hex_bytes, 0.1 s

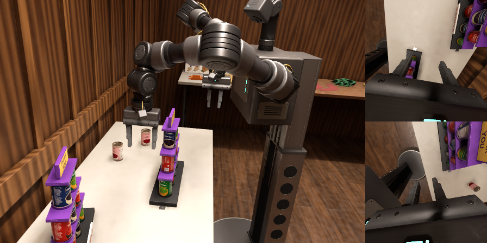R 152 385 1174, 0 100 0, -99 0 10, 32. L -109 437 877, 0 100 0, -100 0 9, 69. Base. Camera 750, 2 37 93, 100 -6 0

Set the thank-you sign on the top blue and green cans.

done
